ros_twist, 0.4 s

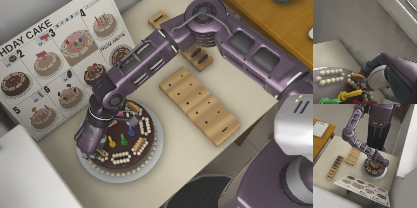R 421 154 134, 0 2 -100, -14 99 2, 3, tips 13 30 105, 20 46 106, 6 47 106, -9 35 48, -18 34 44. Base. Camera 140 213 991, 28 -28 -92, -72 -70 -1

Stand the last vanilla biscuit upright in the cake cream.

twist: {linear: {x: 0.000, y: 0.000, z: 0.000}, angular: {x: 0.00, y: 0.00, z: 0.00}}
gripper: {position: 0.014}
thumb: {thumb_x: -0.002, thumb_y: -0.019, thumb_z: 0.002}
index: {index_x: 0.001, index_y: 0.020, index_z: 0.000}
middle: {middle_x: 0.000, middle_y: 0.020, middle_z: 0.002}
ring: {ring_x: 0.000, ring_y: 0.000, ring_z: 0.000}
little: {little_x: 0.000, little_y: 0.000, little_z: 0.000}
cmd_vel: {linear: {x: 0.000, y: 0.000}, angular: {z: 0.000}}
